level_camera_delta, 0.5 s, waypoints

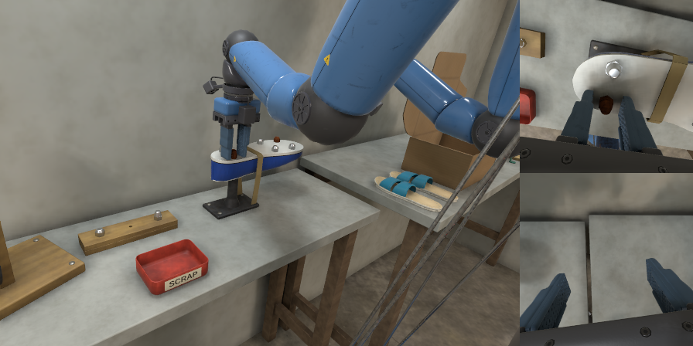R 287 238 966, -20 88 44, 68 -20 71, 94. L -33 268 723, -1 100 0, 77 1 64, 33. Camera 431, 4 40 92, 99 -10 0

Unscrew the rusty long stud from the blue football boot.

R500500500 L500500500500500500467
